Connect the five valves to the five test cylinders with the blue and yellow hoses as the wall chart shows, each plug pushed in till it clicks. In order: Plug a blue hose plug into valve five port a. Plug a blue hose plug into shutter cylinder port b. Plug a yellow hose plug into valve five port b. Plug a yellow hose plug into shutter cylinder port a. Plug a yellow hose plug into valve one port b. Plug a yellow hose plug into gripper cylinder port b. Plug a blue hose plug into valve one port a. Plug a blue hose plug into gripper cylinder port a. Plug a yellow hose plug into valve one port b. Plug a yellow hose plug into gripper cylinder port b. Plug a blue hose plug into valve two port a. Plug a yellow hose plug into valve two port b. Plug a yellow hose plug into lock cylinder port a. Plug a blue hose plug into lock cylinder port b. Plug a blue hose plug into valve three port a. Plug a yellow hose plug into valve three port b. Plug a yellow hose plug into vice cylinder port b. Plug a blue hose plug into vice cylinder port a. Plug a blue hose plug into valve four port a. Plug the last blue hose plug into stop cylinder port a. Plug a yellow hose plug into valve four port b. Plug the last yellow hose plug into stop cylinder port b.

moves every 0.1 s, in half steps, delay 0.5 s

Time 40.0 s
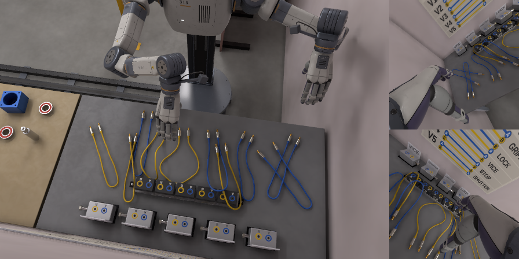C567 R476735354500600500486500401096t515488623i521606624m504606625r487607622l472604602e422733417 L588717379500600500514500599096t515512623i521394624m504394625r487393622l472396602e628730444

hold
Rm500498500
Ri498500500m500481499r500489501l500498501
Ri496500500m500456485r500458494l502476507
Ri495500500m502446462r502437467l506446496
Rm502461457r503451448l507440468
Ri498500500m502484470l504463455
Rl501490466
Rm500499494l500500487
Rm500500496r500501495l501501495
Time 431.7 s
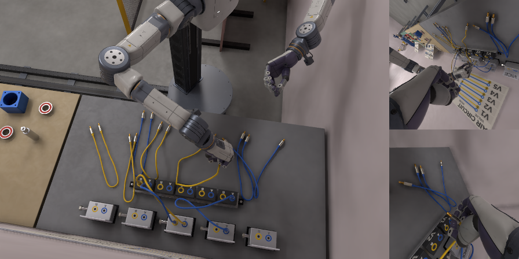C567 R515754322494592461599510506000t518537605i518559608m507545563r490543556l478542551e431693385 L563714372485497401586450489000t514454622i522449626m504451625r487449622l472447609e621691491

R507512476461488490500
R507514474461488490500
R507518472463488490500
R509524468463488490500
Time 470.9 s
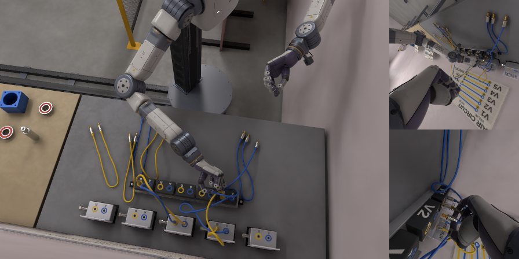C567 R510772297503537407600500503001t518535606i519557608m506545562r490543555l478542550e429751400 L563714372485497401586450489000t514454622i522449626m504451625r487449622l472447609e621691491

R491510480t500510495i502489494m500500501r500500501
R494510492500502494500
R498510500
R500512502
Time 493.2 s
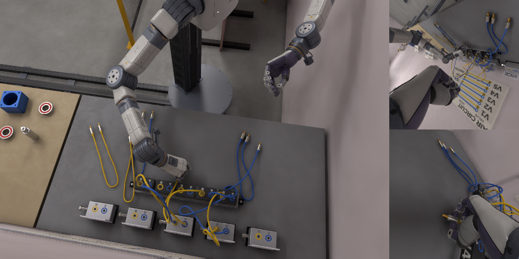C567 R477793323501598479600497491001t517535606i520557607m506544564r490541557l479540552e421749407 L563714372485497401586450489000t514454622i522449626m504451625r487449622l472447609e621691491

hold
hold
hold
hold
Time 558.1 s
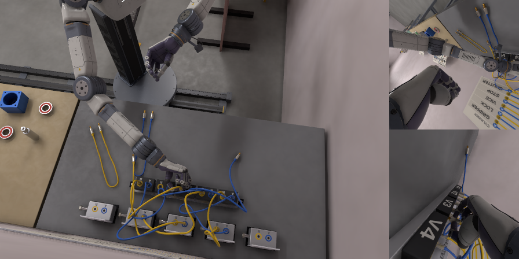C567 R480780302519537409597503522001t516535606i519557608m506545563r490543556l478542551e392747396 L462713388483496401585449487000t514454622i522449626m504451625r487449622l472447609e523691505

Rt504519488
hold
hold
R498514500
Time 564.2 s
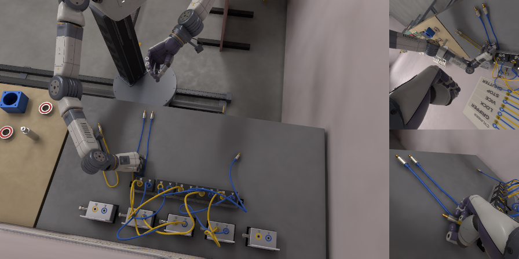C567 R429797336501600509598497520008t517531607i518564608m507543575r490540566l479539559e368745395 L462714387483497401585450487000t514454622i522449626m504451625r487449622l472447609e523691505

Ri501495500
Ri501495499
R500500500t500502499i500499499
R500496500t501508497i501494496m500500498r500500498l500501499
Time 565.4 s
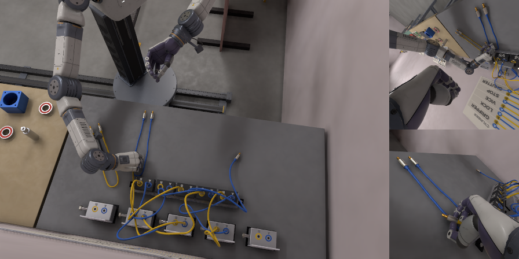C567 R429795336501600509598497520001t518533606i519554608m507544571r490540563l479539557e368744395 L462714387483497401585450487000t514454622i522449626m504451625r487449622l472447609e523691505

R500502500
R500512500m500500497
R500522500t501510496i503487492
R500518500t500503498i501495497m500500501
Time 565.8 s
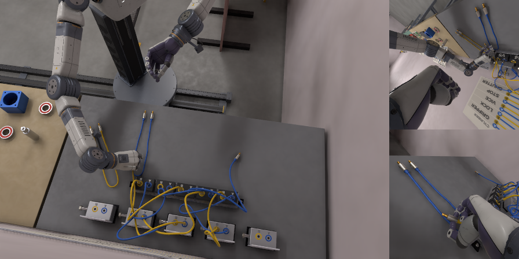C567 R429792336501600509598497520000t518534606i519555609m507544567r490540560l479539554e367743394 L462714387483497401585450487000t514454622i522449626m504451625r487449622l472447609e523691506

Rt500499500i500501500r500500501
Rt500497500i500502500
Rt500495500i500503499
Rt499491499i499511498m500500504r500500503l500499504
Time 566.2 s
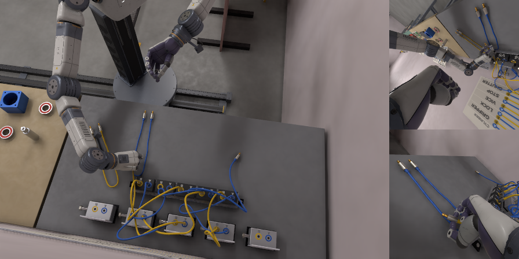C567 R429793336502600509598497520000t518534606i519555609m507544564r490541557l479540552e367743394 L462714387483497401585450487000t514454622i522449626m504451625r487449622l472447609e523691505

Rt499492500m500500506r500499504l500499503
Rt499498500i499506499m500500506
R500496500t500503501i500500499m500500504r500499503l500500502
R500476500i500499500m499500503e492486495
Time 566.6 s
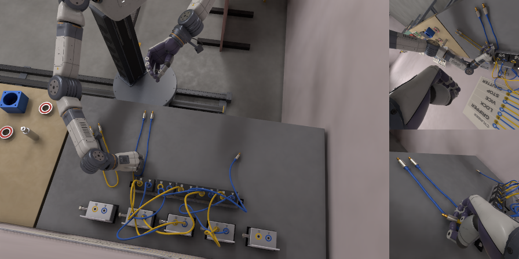C567 R429795336501600509598497520004t518532606i518558610m507544565r491541558l479540552e368744394 L462714387483497401585450487000t514454622i522449626m504451625r487449622l472447609e523691505

R500456498i500499500r500500502
R500456496m500500501l500500502
R500470498r499500502
R500486498
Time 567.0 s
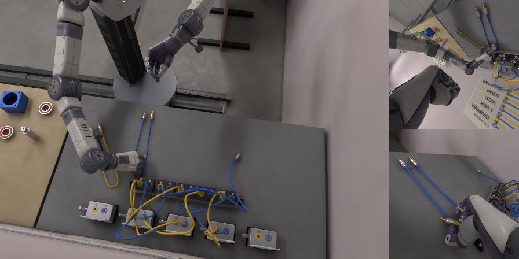C567 R429795336501600509598497520016t517525606i517567608m507544572r491540562l478539555e368744394 L462714387483497401585450487000t514454622i522449626m504451625r487449622l472447609e523691505

Rr500501501l501500501
R500500500r500501501
hold
R500502502
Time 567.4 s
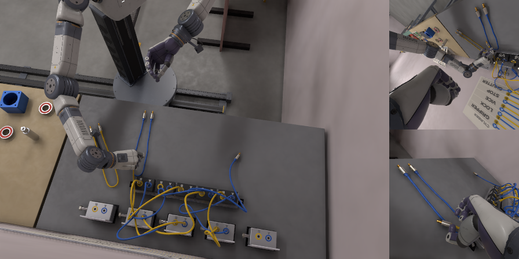C567 R429788336501600509598497520012t517528607i517567608m506543574r491539564l478539558e366741393 L462714387483497401585450487000t514454622i522449626m504451625r487449622l472447609e523691505

R496514502494496498500
R492528503486490495500
R492538502484490495500
R494540502488492497500
R498532500492496499500
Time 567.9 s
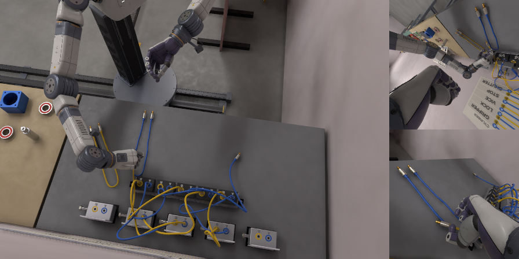C567 R429787335501600509598497520012t517528607i517566608m506543574r490540566l479539559e366741393 L462714387483497401585450487000t514454622i522449626m504451625r487449622l472447609e523691505

R500522500
R502510500
R500504500
hold
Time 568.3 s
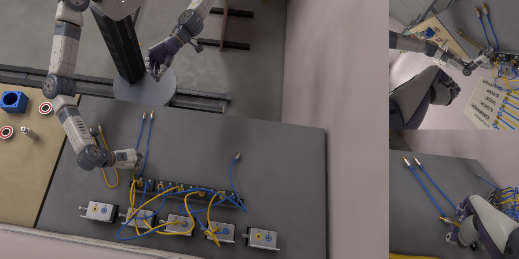C567 R428792336504600500597496526012t517528607i517566608m506543574r490540566l479539559e363743395 L462714387483497401585450487000t514454622i522449626m504451625r487449622l472447609e523691505

Rt500505500i500495500
hold
Ri500495500
Ri500495500
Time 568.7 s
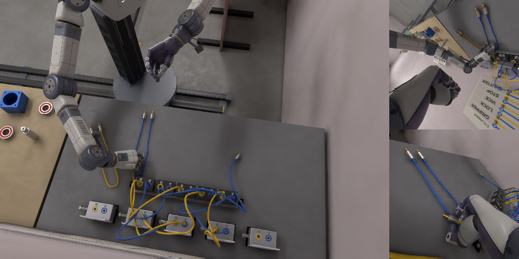C567 R428796336504600498596496527012t517528607i517566608m506543574r490540566l479539559e363745396 L463714387483497401585450487000t514454622i522449626m504451625r487449622l472447609e523691505

Rt500501500i500495500
Rt500502500i500495500
Rt501501498i501497498r500500499
Rt501509495i502490495m500500497r500500497l500500498
Rt502515492i503486491
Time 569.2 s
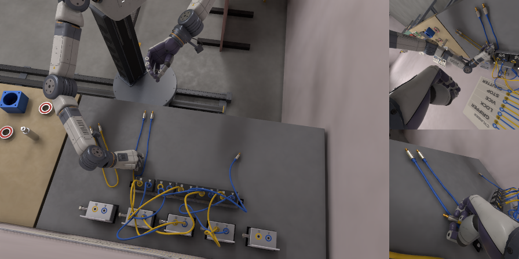C567 R428796336504600498596497527005t517532607i518562608m506543574r490540566l479539559e363745396 L462714387483497401585450487000t514454622i522449626m504451625r487449622l472447609e523691505

Rt502516492i503485491m500500497r500500497l501500497
Rm500500497r500500497
Rm500500497r500500497l501501498
Rm500500497r500500497l500500498
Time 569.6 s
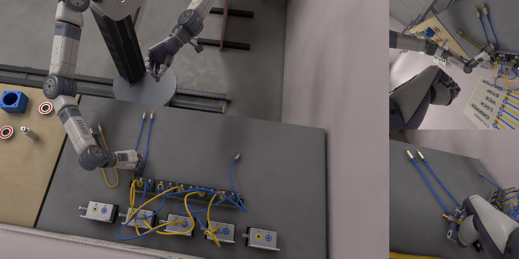C567 R428796336504600498596497527003t517532607i518558608m506543574r490540566l479539559e363745396 L462714387483497401585450487000t514454622i522449626m504451625r487449622l472447609e523691505

R500498500m500500497r500500497l500500498
R500496500
R500490500m500500497r500501498l500501498
R500486500
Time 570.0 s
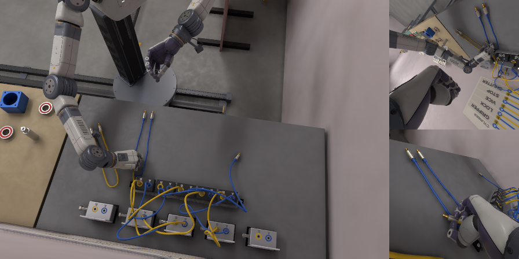C567 R428796336504600498596497527001t518535605i519557607m507543570r490540562l479539556e363745396 L462714387483497401585450487000t514454622i522449626m504451625r487449622l472447609e523691505

R500478500
R500476500m500501498r500501498l500501499
R500482500
hold
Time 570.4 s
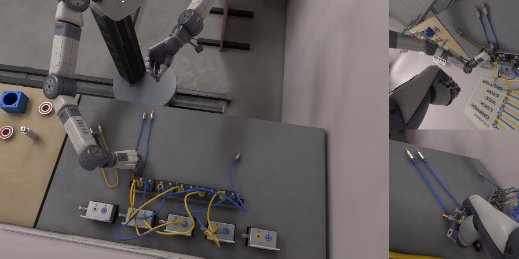C567 R428796336504600498596497527000t518535605i518557608m507544566r490540559l479540554e363745396 L462714387483497401585450487000t514454622i522449626m504451625r487449622l472447609e523691505

Rm500501500r499502499l500501499
hold
R500496500
R500482504
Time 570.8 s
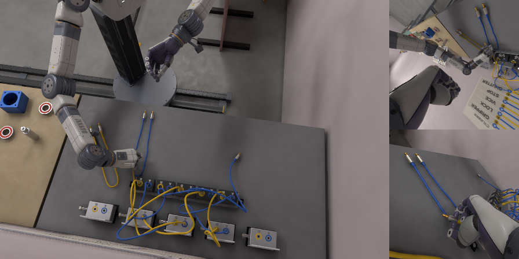C567 R428792336504600498596497527001t518535605i518557608m507544564r490541557l479541552e362744395 L462714387483497401585450487000t514454622i522449626m504451625r487449622l472447609e523691505

R498462506
R493444512
R485430515
R477418519
R471408522e454460499
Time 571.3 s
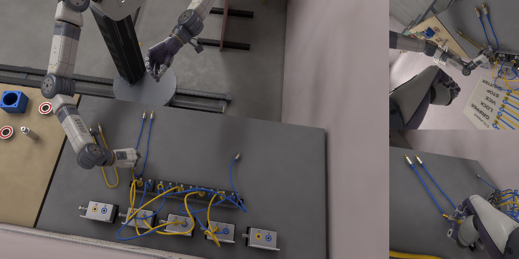C567 R428791336504600498596497527001t518535605i518557608m507545563r490543556l478542551e362743395 L462714387483497401585450487000t514454622i522449626m504451625r487449622l472447609e523691505

R465406524502498500500
R461406522
R461410522
R461416522
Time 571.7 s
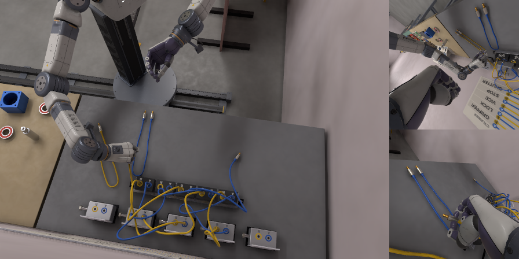C567 R427781338504600498596497527001t518535605i518557608m507545563r490543556l478542551e357740395 L462714387483497401585450487000t514454622i522449626m504451625r487449622l472447609e523691505

R465428520
R469438518
R475448514
R481458511
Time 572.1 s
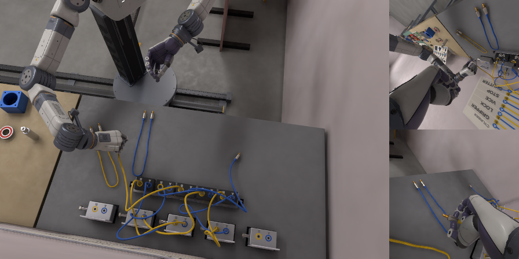C567 R419759343504600498596497528001t518535605i518557608m507545563r490543556l478542551e348732395 L462714387483497401585450487000t514454622i522449626m504451625r487449622l472447609e523691505

R488478507
R496492502
hold
hold
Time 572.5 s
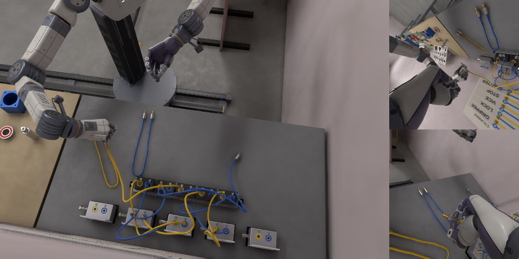C567 R412745347504600498596496528001t518535605i518557608m507545563r490543556l478542551e341725397 L462714387483497401585450487000t514453622i522449626m504451625r487449622l472447609e523691505

hold
hold
B501501500
B505503502
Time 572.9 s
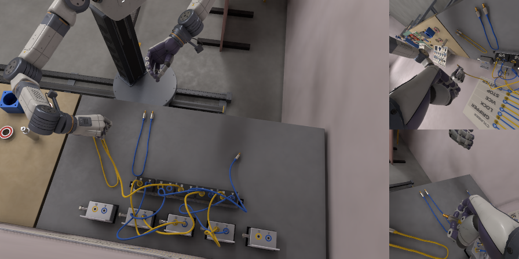C567 R410741348504600498596496528001t518535605i518557608m507545563r490543556l478542551e339723397 L462714387483497401585450487000t514453622i522449626m504451625r487449622l472447609e523691505

B512508506
B521514511
B530519516
B539523520
B545527523
B551530526
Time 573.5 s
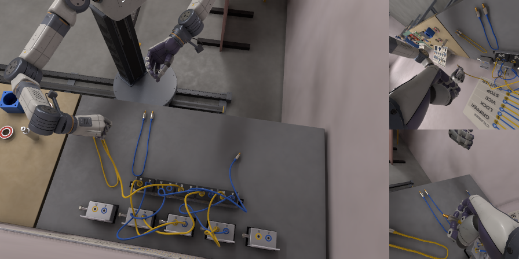C567 R411741348504600498596496528001t518535605i518557608m507545563r490543556l478542551e340723397 L463713387484497401585449487000t514453622i522449626m504451625r487449622l472447609e523691506

B557532529
B562533530
B565533531
B565531531
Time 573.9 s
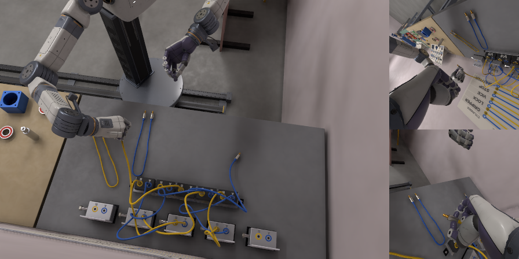C567 R431741346505600499595496532001t518535605i518557608m507545563r490543556l478542551e358723392 L482713388488497401586449491000t514453622i522449626m504451625r487449622l472447609e537691508

B566530532
B564527531
B561525529
B556521526
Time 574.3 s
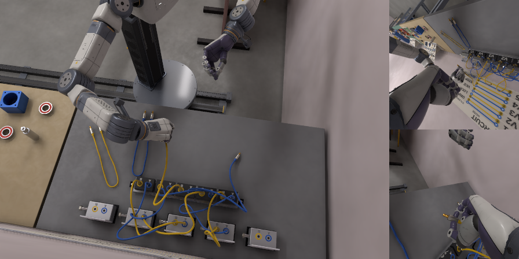C567 R471741344505600499592496539001t518535605i518557608m507545563r490543556l478542551e395723384 L518713389496497400586449498000t514453622i522449626m504451625r487449622l472447609e564691514

Rt500513493 B552518524
B544515521
B535511516
B526507512
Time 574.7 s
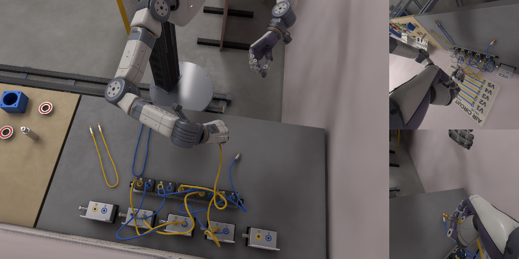C567 R516741342504600499588496548001t518535605i518557608m507545563r490543556l478542551e436723375 L559714391505497400586450506000t514453622i522449626m504451625r487449622l472447609e593691519

B517505508
hold
hold
hold
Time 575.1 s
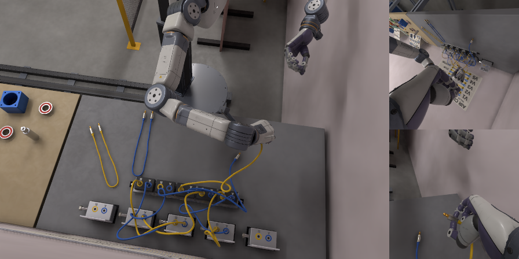C567 R551741342504600500584497553001t518535605i518557608m507545563r490543556l478542551e468723369 L590714394511497401586450511000t514453622i522449626m504451625r487449622l472447609e615691524

hold
hold
hold
hold
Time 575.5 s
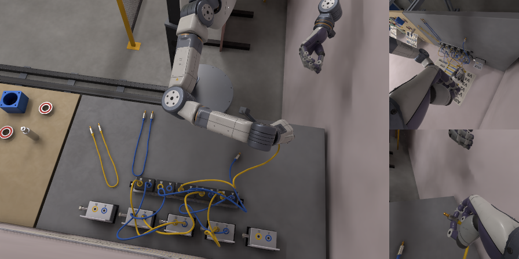C567 R563741342504600500583497556001t518535605i518557608m507545563r490543556l478542551e480723367 L601714395514497401585450514000t514453622i522449626m504451625r487449622l472447609e622691526

hold
hold
hold
hold
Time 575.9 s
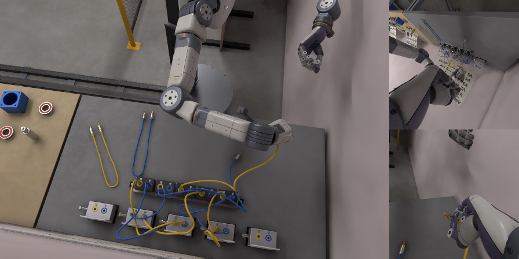C567 R562741342505600500583496555001t518535605i518557608m507545563r490543556l478542551e479723367 L600714395514497401585449514000t514453622i522449626m504451625r487449622l472447609e622691526

hold
hold
hold
hold
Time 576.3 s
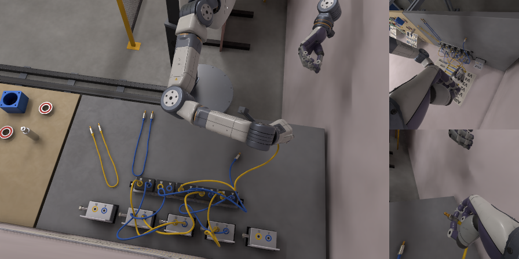C567 R562741342505600500583496556001t518535605i518557608m507545563r490543556l478542551e479723367 L600714395514497401585450514000t514453622i522449626m504451625r487449622l472447609e622691526

hold
hold
hold
hold
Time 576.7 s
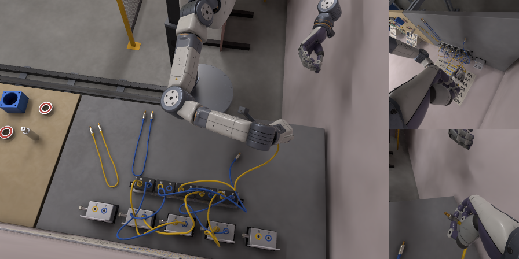C567 R562741342504600500583496556001t518535605i518557608m507545563r490543556l478542551e480723367 L600714395514497401585450514000t514453622i522449626m504451625r487449622l472447609e622691526

hold
hold
hold
hold
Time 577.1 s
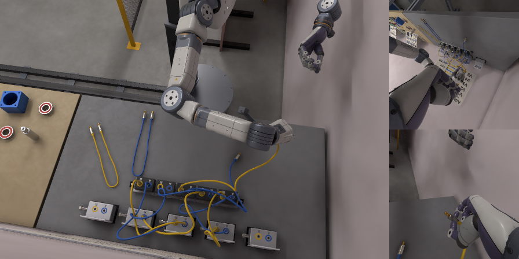C567 R562741342505600500583496556001t518535605i518557608m507545563r490543556l478542551e479723367 L600714395514497401585450514000t514453622i522449626m504451625r487449622l472447609e622691526

hold
hold
Rt501513494i503485490
hold
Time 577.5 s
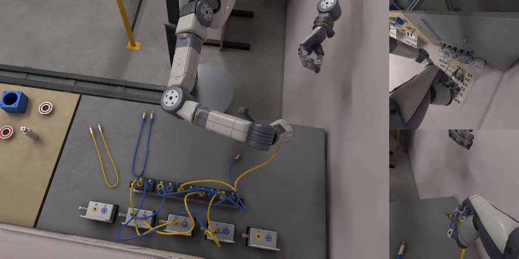C567 R562741342505600500583496556001t518535605i518557608m507545563r490543556l478542551e479723367 L600714395514497401585450514000t514453622i522449626m504451625r487449622l472447609e622691526

hold
hold
hold
hold
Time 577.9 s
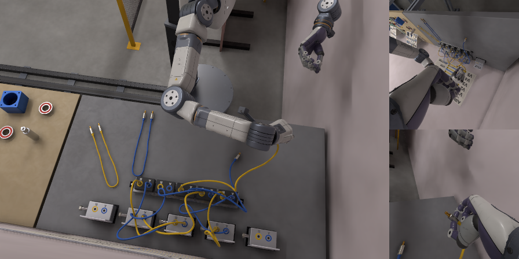C567 R562741342505600500583496556001t518535605i518557608m507545563r490543556l478542551e479723367 L600714395514497401585450514000t514453622i522449626m504451625r487449622l472447609e622691526

hold
hold
hold
hold
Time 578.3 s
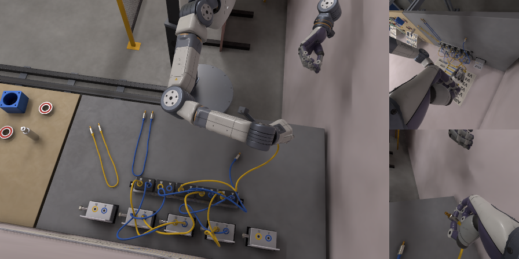C567 R562741342504600500583496556001t517535605i519557608m507545563r490543556l478542551e480723367 L600714395514497401585450514000t514453622i522449626m504451625r487449622l472447609e622691526

hold
hold
hold
R500480494
